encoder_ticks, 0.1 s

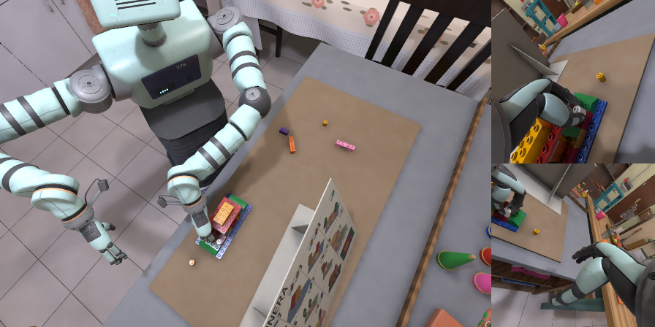R joints 81 104 -63 121 94 -65 66, 519 -354 150, 0 0 -100, 100 0 0, 76, tips 12 -5 104, 17 84 105, 3 84 105. L joints 105 11 -81 67 77 -87 111, 595 -146 56, 3 -4 -100, -100 3 -3, 8, tips 13 -27 104, 18 -49 106, 3 -46 105. Torso joints 145. Base. Camera 802 -76 819, -41 17 -90, 50 86 -6
2969,3227,1329,3427,3121,1304,2797,76,12,-5,104,17,84,105,3,84,105,3243,2168,1129,2808,2928,1053,3310,8,13,-27,104,18,-49,106,3,-46,105,145,0,0,2048

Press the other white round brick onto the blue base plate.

2969,3226,1329,3426,3122,1304,2796,77,12,-5,104,17,84,105,3,84,105,3240,2165,1127,2804,2923,1057,3309,0,14,-35,102,18,-43,104,3,-44,103,145,0,0,2048
